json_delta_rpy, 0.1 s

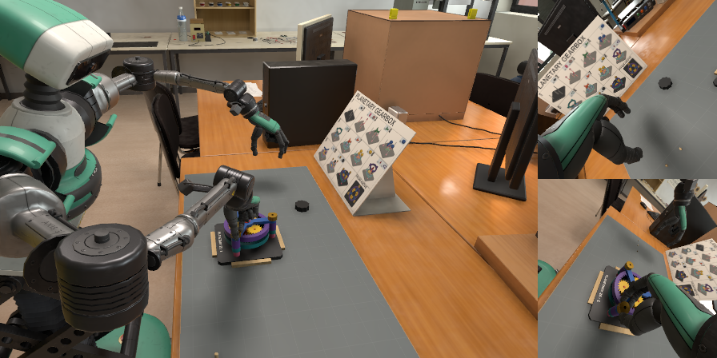R 457 -59 826, 0 -1 -100, 22 97 -1, 15, tips 13 31 124, 24 62 125, 5 61 124, -10 40 61, -21 39 55. L 596 297 861, 0 0 -100, -96 28 0, 67, tips 15 -6 124, 24 -88 125, 6 -87 125, -10 -40 66, -21 -39 60. Base. Camera 401 -784 1377, 16 86 -49, 98 -17 2

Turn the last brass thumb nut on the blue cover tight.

{"right": {"position": {"x": -0.3, "y": 0.1, "z": -0.9}, "rotation": {"roll": 0.2, "pitch": -0.1, "yaw": -8.7}, "grip": 0.00, "thumb": {"thumb_x": -1.1, "thumb_y": -2.3, "thumb_z": 2.1}, "index": {"index_x": 0.1, "index_y": 2.0, "index_z": 0.9}, "middle": {"middle_x": -0.3, "middle_y": 1.6, "middle_z": 1.2}, "little": {"little_x": -0.1, "little_y": 1.0, "little_z": -0.5}}}
